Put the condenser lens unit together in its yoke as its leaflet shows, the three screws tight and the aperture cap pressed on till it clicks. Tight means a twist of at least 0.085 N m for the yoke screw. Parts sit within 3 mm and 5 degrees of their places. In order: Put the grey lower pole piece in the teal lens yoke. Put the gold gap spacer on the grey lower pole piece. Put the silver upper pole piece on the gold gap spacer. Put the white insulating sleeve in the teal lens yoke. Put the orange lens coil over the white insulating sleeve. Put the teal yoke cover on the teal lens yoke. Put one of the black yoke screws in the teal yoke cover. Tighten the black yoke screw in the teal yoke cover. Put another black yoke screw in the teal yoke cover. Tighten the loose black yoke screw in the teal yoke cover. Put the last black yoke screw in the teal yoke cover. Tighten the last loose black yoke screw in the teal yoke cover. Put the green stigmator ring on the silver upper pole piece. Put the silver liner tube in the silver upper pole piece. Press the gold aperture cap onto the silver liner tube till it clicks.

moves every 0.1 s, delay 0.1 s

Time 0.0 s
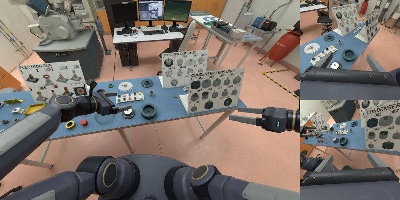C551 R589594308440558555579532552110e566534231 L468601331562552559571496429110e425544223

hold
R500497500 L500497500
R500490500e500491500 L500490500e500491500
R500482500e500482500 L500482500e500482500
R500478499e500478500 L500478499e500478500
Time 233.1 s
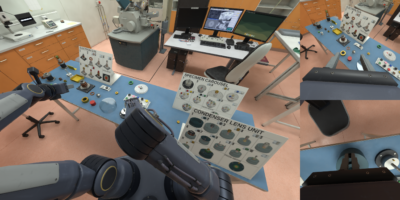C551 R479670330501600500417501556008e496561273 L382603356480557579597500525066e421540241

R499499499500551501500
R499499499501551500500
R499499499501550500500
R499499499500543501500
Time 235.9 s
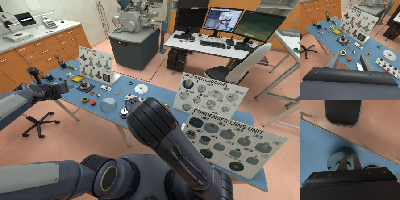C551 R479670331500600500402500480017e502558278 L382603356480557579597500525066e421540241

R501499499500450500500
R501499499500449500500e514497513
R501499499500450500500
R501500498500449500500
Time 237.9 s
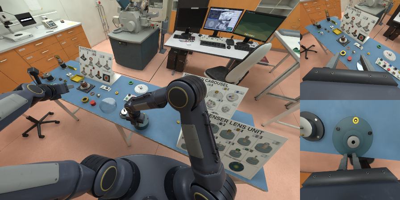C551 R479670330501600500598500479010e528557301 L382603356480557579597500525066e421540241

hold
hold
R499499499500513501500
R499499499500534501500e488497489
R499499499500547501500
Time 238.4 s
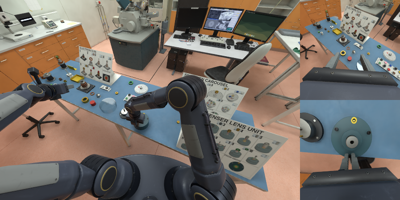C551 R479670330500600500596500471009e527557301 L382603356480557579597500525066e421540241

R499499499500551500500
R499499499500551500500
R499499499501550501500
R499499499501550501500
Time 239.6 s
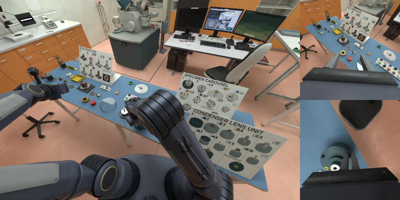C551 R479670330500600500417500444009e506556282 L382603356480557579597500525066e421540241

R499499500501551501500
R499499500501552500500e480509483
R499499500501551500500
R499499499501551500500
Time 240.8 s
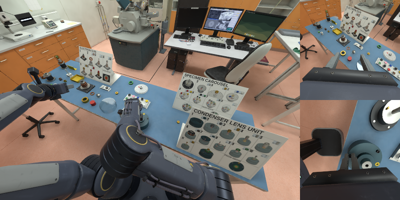C551 R479670330501600500505500600009e487568265 L382603356480557579597500525066e421540241

hold
R499499499500500500514
R499499499500500500508
hold
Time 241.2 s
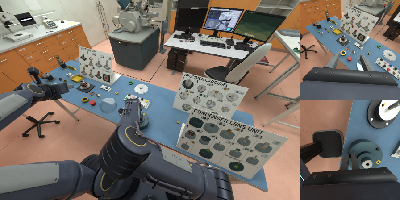C551 R479670331501600500509500600009e487569265 L382603356480557579597500525066e421540241

hold
hold
hold
R502500499500495501500
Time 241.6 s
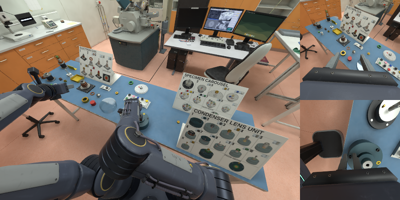C551 R478670330500600500509500600017e487569265 L382603356480557579597500525066e422540241

R502500499500477501500
R501499500500459500500
R501499500500451500500e511490509
R501499499500450500500
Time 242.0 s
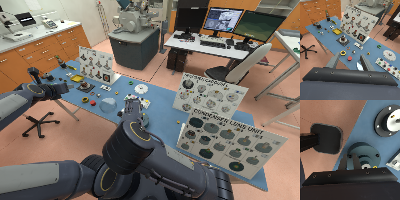C551 R479670330500600500476500597017e490566268 L382603356480557579597500525066e421540241

R501499498500450500500
R501499499500451500500
R501499499500449500500
R500499499500450500500
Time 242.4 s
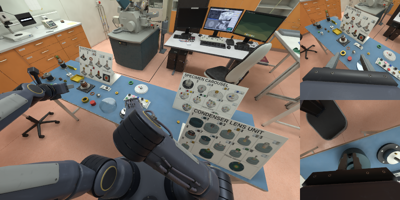C551 R479670330500600500415500553017e496561273 L382603356480557579597500525066e421540241

R501499500501450500500e513493512
R501499500500449500500
R501500499500451500500
R501500499500450500500
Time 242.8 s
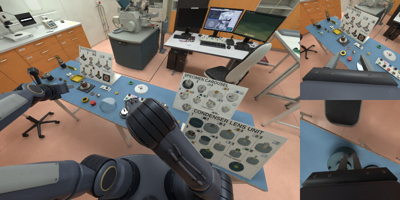C551 R479670331500600500402500480017e503558279 L382603356480557579597500525066e421540241

R501499498500450500500
R500499499500449500500e515497513
R501499499500450500500
R501499499500450500500
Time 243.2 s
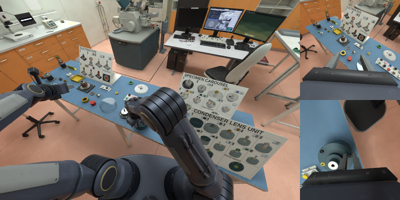C551 R478670330500600500443500418017e510555285 L382603356480557579597500525066e421540241

R501499499500450500500
R501500499500451500500
R501499499500450500500e513501512
R501499499500451500500
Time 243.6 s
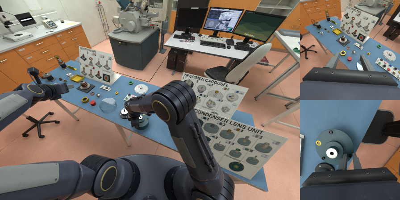C551 R478670330500600500516500401017e517555292 L382603356480557579597500525066e421540241

R501499499500451500500
R501500499500449500500
R501500499500450500500
R501500499500455501500
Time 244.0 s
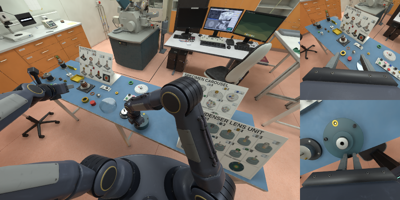C551 R479670331500600500580500440017e524556298 L382603356480557579597500525066e421540241

R501499499500474501500
hold
hold
R500500499500500500483
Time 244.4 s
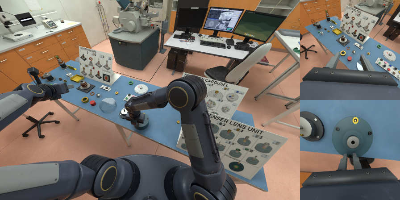C551 R478670330500600500598500479017e528558301 L382603355480557579597500525066e421540241

hold
hold
hold
hold
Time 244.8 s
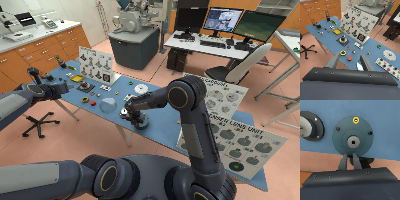C551 R478670331500600500598500479016e528558301 L382603355480557579597500525066e421540241

hold
R499499499501505500500
R499499499501524500500e490496491
R499499499500542501500
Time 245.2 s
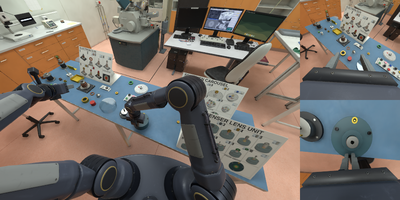C551 R479670330501600500597499476008e527558301 L382603356480557579597500525066e421540241

R499499499500550501500
R499499499501551501500e483496484
R499499499501551501500
R499499499500551500500
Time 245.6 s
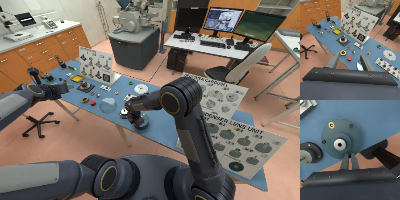C551 R479670330500600500560500420008e521556295 L382603356480557579597500525066e421540241

R499499499500551500500
R499499499501551501500e482500483
R499499499501552501500
R499499499501551500500
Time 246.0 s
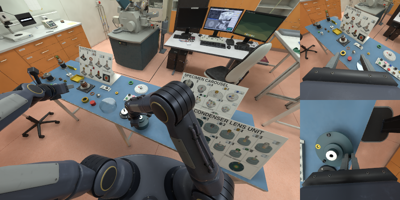C551 R479670330500600500488500401008e514555289 L382603356480557579597500525066e421540241

R499499499500551500500
R499499499500552501500
R499499499501552501500e481504484
R499499499501551500500
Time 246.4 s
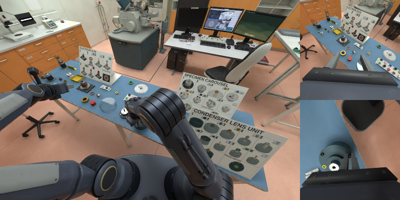C551 R479670330500600500423500437008e508556283 L382603356480557579597500525066e421540241

R499499499500552500500
R499499499500551500500
R499499499501551500500e482509484
R499499499501551501500
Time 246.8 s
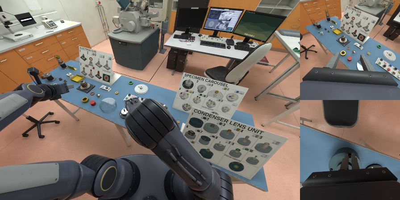C551 R479670330500600499400501507008e500559277 L382603356480557579597500525066e421540241

R499499499501550501500
R499499499500551501500e482512485
R499499499500552500500
R499499499500551500500
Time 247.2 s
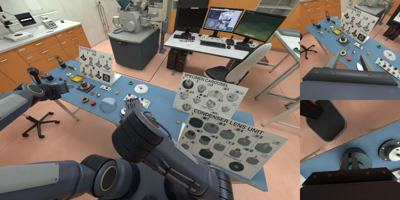C551 R479670330500600500433500575008e493563271 L382603356480557579597500525066e421540241

R499499499501550500500
R499499499501545500500
R499499499501527501500
hold
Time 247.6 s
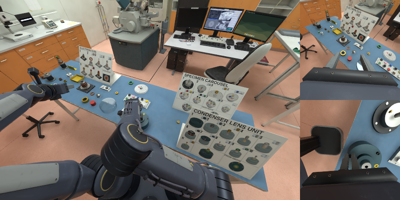C551 R479670330501600500501500600008e487568266 L382603356480557579597500525066e421540241

hold
R501499499500500500500
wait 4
R501499499500500500514
R501499499500500500509
hold
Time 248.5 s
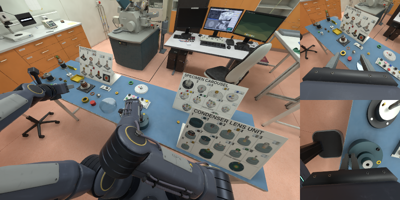C551 R479670330501600500509500600008e487569265 L382603356480557579597500525066e421540241

hold
hold
hold
R500500499500490501500
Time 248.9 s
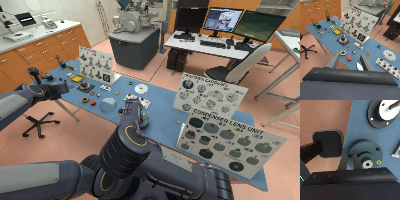C551 R479670330501600500509500600017e487569265 L382603356480557579597500525066e421540241

R500499499500470501500
R500499499500455500500
R500499499500451500500
R500499499500449500500e512490511
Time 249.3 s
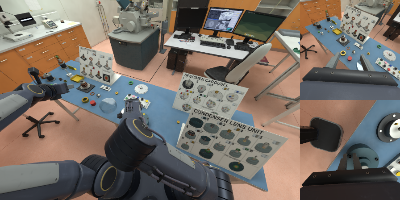C551 R479670330500600500462500592017e490565268 L382603356480557579597500525066e421540241

R501499500500450500500
R501500499500450500500
R501499499500450500500
R501499499500450500500
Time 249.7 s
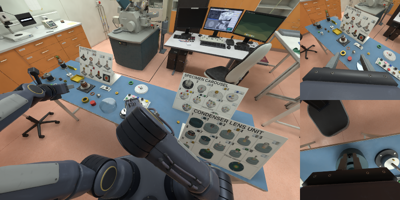C551 R479671330500600500408500540017e497561274 L382603356480557579597500525066e421540241

R501499499500449500500e514494512
R501499499500449500500
R501499499500451500500
R501499499500450500500
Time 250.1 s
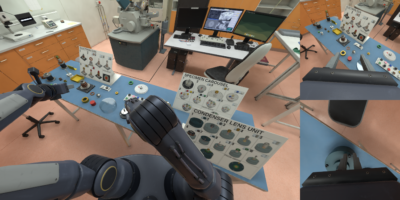C551 R479670330500600500406500465017e503557279 L382603356480557579597500525066e421540241

R501500499500450500500
R501500499500450500500
R501499499500450500500e514498513
R501499499500451500500
